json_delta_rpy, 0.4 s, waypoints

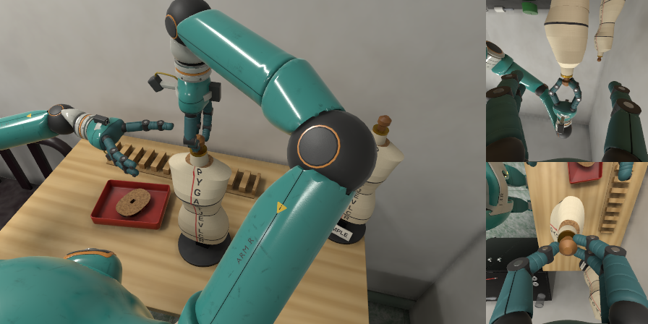R 403 -91 397, 1 1 -100, 99 15 1, 18, tips 0 -18 145, 12 17 146, -12 16 146. L 409 29 337, -5 -100 0, 100 -5 1, 126, tips 0 75 146, 12 -74 147, -12 -74 146. Base. Camera -56 -313 834, 69 19 -70, 31 -95 5

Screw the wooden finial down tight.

{"right": {"position": {"x": 0.1, "y": -0.3, "z": -0.1}, "rotation": {"roll": 0.0, "pitch": 0.2, "yaw": -15.9}, "grip": 0.02, "thumb": {"thumb_x": 0.0, "thumb_y": 28.0, "thumb_z": -14.0}, "index": {"index_x": 0.0, "index_y": -21.7, "index_z": -9.0}, "middle": {"middle_x": 0.0, "middle_y": -22.9, "middle_z": -10.0}}, "left": {"position": {"x": 0.0, "y": -0.1, "z": 0.0}, "thumb": {"thumb_x": 0.0, "thumb_y": -0.5, "thumb_z": 0.0}, "index": {"index_x": 0.0, "index_y": 0.2, "index_z": 0.0}, "middle": {"middle_x": 0.0, "middle_y": 0.1, "middle_z": 0.1}}}
